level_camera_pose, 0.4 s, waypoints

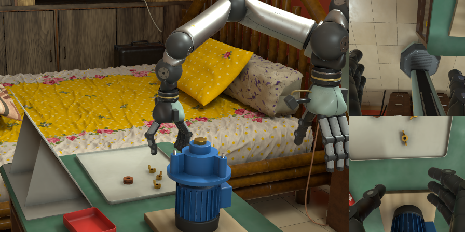R -5 616 1591, 0 100 1, 90 -1 43, 65, tips 0 -42 145, 23 40 146, 0 40 147, -23 40 147. L 316 442 1147, 0 100 0, -37 0 93, 126, tips 0 76 145, 23 -74 147, 0 -74 147, -23 -74 147. Base. Camera 781, 1 31 95, 100 -2 0
R499654648500600501590499543065t500500500i500500500m500500500r500500500 L579610537500600500463500593126t500500500i500500500m500500500r500500500 B500500500

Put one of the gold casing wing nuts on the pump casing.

R492683664500600501582499558065r500501500
